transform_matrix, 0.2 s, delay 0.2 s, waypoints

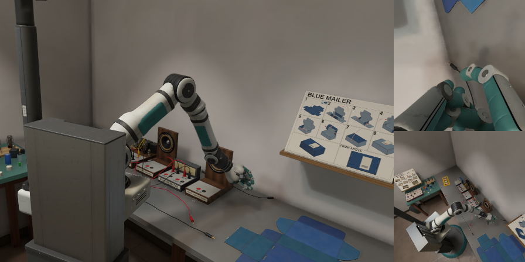R 625 -417 118, 35 -72 -61, 38 70 -61, 27, tips 0 24 109, 15 -5 147, -16 -18 82, -10 13 147, -16 -5 147. Base. Camera -720 -542 787, 91 29 -30, 33 -94 9
matrix: -0.857 0.380 0.349 0.625 0.019 0.699 -0.715 -0.417 -0.515 -0.606 -0.605 0.118; gripper: 0.027; thumb: 0.000 0.024 0.109; index: 0.015 -0.005 0.147; middle: -0.016 -0.018 0.082; ring: -0.010 0.013 0.147; little: -0.016 -0.005 0.147
base: 0.000 0.000 0.000

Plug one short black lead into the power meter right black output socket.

matrix: -0.859 0.330 0.391 0.659 -0.053 0.702 -0.710 -0.420 -0.509 -0.631 -0.586 0.096; gripper: 0.028; thumb: 0.000 0.028 0.100; index: 0.016 -0.006 0.146; middle: -0.012 -0.017 0.094; ring: -0.010 0.014 0.146; little: -0.015 -0.005 0.147
